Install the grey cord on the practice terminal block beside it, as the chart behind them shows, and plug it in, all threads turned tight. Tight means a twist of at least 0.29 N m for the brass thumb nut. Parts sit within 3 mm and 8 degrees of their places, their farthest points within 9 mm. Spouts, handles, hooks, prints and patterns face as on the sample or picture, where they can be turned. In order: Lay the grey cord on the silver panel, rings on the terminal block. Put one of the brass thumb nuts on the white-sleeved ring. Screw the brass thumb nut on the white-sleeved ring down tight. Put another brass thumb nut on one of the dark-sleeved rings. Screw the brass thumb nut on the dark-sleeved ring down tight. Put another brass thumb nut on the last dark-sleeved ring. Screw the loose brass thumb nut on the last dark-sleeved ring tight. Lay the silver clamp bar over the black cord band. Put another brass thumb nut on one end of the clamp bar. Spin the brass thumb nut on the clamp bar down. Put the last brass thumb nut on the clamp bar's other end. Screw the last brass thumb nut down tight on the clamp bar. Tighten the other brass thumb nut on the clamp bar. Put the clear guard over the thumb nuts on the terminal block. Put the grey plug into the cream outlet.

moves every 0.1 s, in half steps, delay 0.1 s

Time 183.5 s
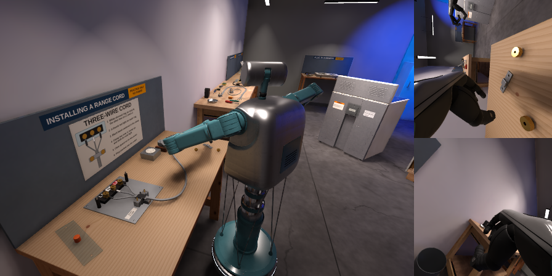C527 R610649637456577547460437567018t517523606i517570608m506544575e678572576 L499659568450576542439504420021t515478624i515428625m506456574e463621473

L530548531499512504500
L521550521501508502500
L513542517501506502500
L510532512
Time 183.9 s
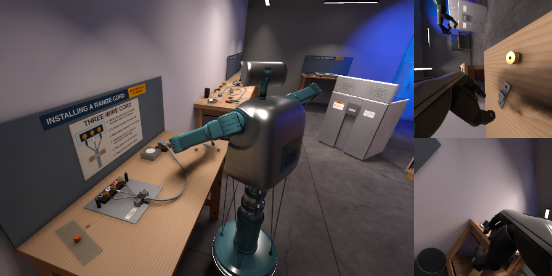C527 R610649637456577547460437567018t517523606i517570608m506544575e678572576 L506668576451574546432500427021t515478624i515428625m506456574e468625480

L506516507500502500500
hold
L500500500
hold
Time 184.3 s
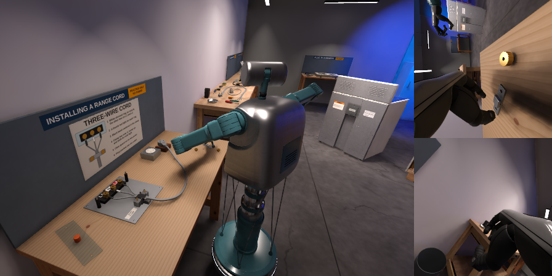C527 R610649637456577547460437567018t517523606i517570608m506544575e678572576 L508672578452574547430500428021t515478624i515428625m506456574e470627482

L499502498
L501508498
L501516498
L501522498500498500500
L502524499
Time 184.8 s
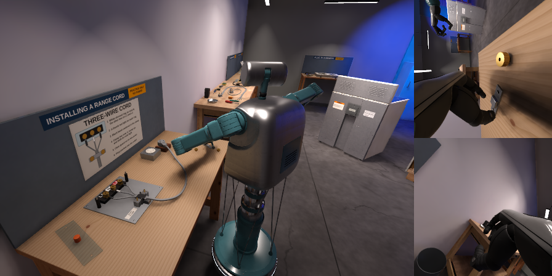C527 R610649637456577547460437567018t517523606i517570608m506544575e678572576 L508674577452574547431500428021t515478624i515428625m506456574e471628481

L502520499
L500516500
hold
hold
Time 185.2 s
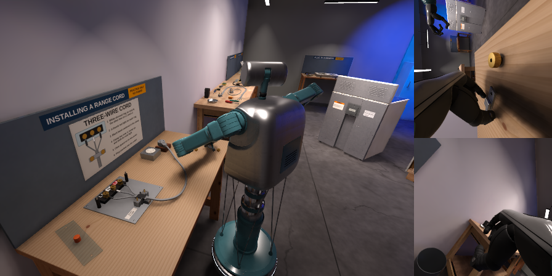C527 R610649637456577547460437567018t517523606i517570608m506544575e678572576 L508678577452574546431500428021t515478624i515428625m506456574e472630481

Lt500498500i500502500
Lt500495500i500505500
hold
Lt500496500i500505500
Lt500496500i500505500
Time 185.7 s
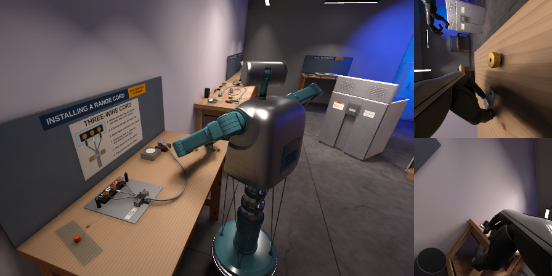C527 R610649637456577547460437567018t517523606i517570608m506544575e678572576 L508678577452574546431500428015t515474624i516432626m506456574e472630480

Li500505500
Lt500496500i500505500
Lt500496500i500506500
Lt500498500i500504499
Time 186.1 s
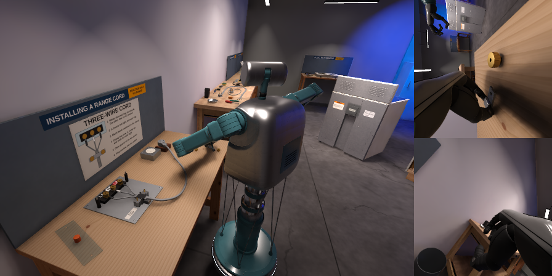C527 R610649637456577547460437567018t517523606i517570608m506544575e678572576 L508678577452574546431500428010t515471624i515437626m506456574e472630480

Lt500491497i501510496m500500498
Lt502484495i503516494m500500497
Lt502482494i503517494m500500497
Lt502481494i503517494m500500497
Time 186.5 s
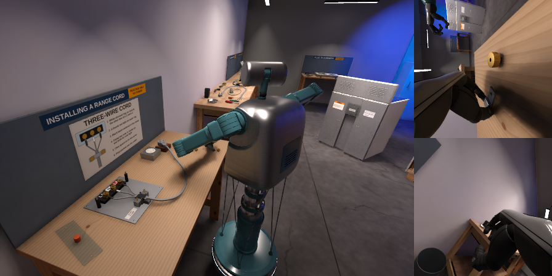C527 R610649637456577547460437567018t517523606i517570608m506544575e678572576 L508678577452574546431500428008t515471624i516439625m506456572e472630480

Lm500500497
Lm500500497
Lm500500497
hold
Lm500500497
L499490498
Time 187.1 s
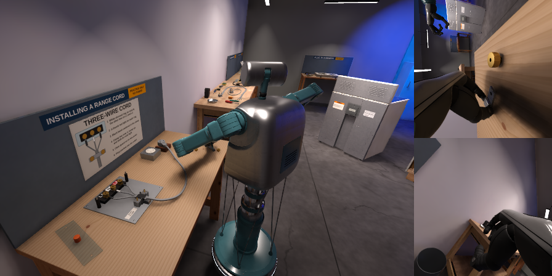C527 R610649637456577547460437567018t517523606i517570608m506544575e678572576 L508678577452574546431500428008t515470624i516439625m507456567e472630480

L499476496500498500500m500500497
L493456490500492500500
L488440481500484500500e484480496
L479432464500476500500m500499498e482480489
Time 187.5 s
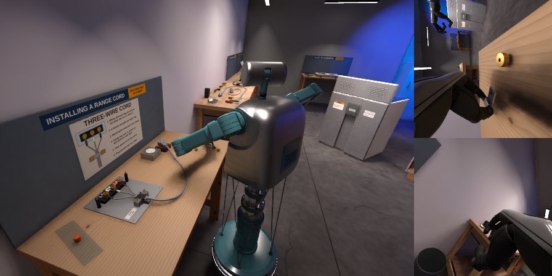C527 R610649637456577547460437567018t517523606i517570608m506544575e678572576 L507672575450574544434500425008t515470624i516439625m507456564e471629480

L469432451500468500500e482486482
L460446441500462500500
L451462437500460500500
L442480438500460500500
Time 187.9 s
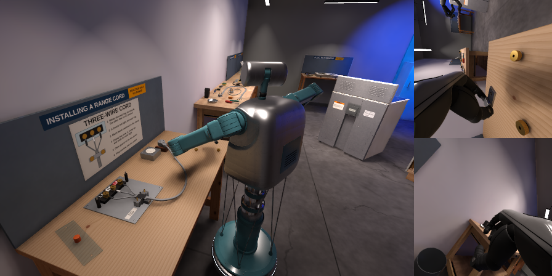C527 R610649637456577547460437567018t517523606i517570608m506544575e678572576 L500659564441574532453501412008t515470624i516439625m507455562e467626476

L435494442501458502500
L429500448501458502500
L425500451500458500500e490494465
L421500450500460500500
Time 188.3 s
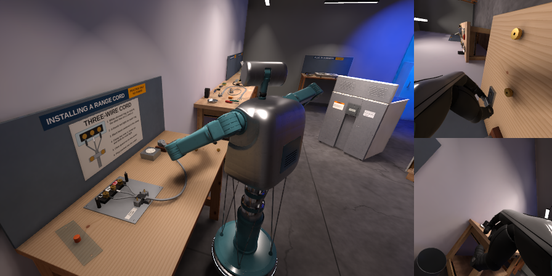C527 R610649637456577547460437567018t517523606i517570608m506544575e678572576 L485657552434574513481501402008t515470624i516439625m507455562e465627468

L416500447501460502500
L412502440498460501500
L408502433498460501500
L405500423500460500500e484474436
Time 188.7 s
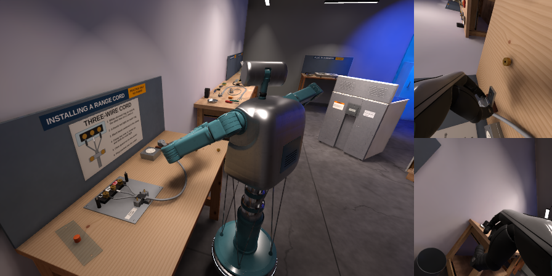C527 R610649637456577547460437567018t517523606i517570608m506544575e678572576 L467657539433574493511501401008t515470624i516439625m507455562e463625459

L402500412500460500500e486468429
L400498400501460502500e489462418
L401500389501460502500e495456412
L406500377500460500500e502448406
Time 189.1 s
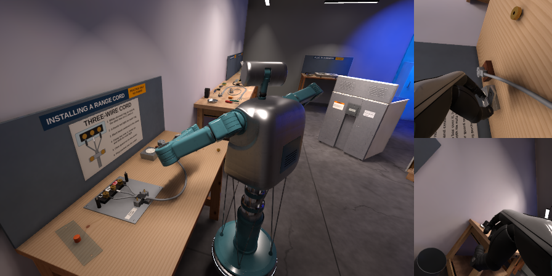C527 R610649637456577547460437567018t517523606i517570608m506544575e678572576 L446658519438574475539501408008t515470624i516439625m507455562e460619443

L411500365500460500500e508438404
L423500358500460500500
L437500354500458500500
L451500352500460500500
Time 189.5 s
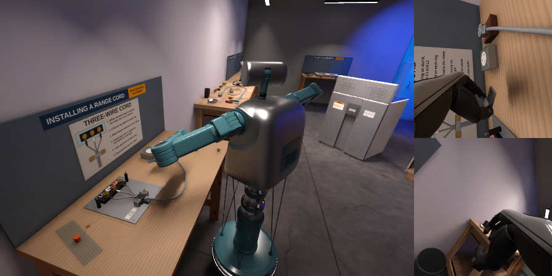C527 R610649637456577547460437567018t517523606i517570608m506544575e678572576 L428658490448575458564502423008t515470624i516439625m507455562e461606423

L463498352500460500500
L476498359500460500500
L484500367498460501500
L490504380498462501500
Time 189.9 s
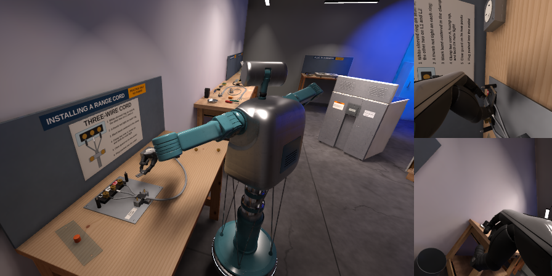C527 R610649637456577547460437567018t517523606i517570608m506544575e678572576 L422658459462575445584502445008t515470624i516439625m507455562e467590408

L497508395500466500500
L505514415500474500500
L513520436500480500500
L520522461500488500500
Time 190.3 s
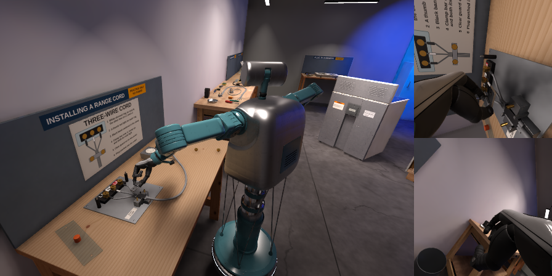C527 R610649637456577547460437567018t517523606i517570608m506544575e678572576 L422660438475575438594502465008t515470624i516439625m507455562e471579403

L524522476500494500500
L519514488
hold
hold
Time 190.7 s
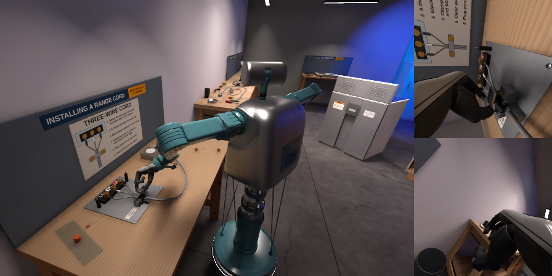C527 R610649637456577547460437567018t517523606i517570608m506544575e678572576 L426663433478575437595502469008t515470624i516439625m507455562e472578402

hold
L500502500
L502504499
L504508499499498502500
L502508499
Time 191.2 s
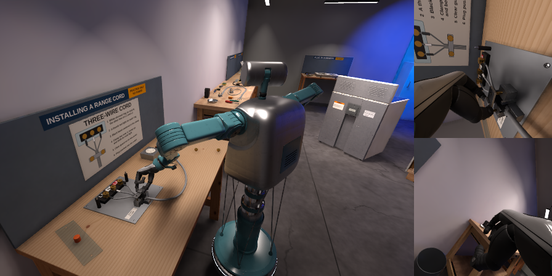C527 R610649637456577547460437567018t517523606i517570608m506544575e678572576 L426664433478575437595502469008t515470624i516439625m507455562e472578402

L502508499501500502500
L502508499
L502510499
L500508500
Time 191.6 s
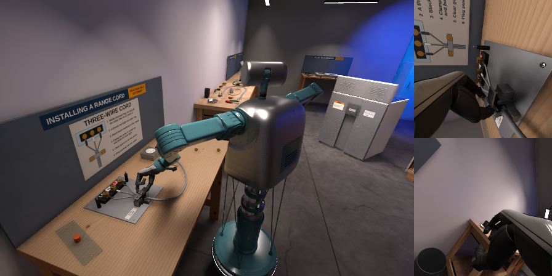C527 R610649637456577547460437567018t517523606i517570608m506544575e678572576 L427666433477574437595504470008t516470624i516439625m507455562e471580403

hold
hold
hold
L498502501501500502500
L498504501
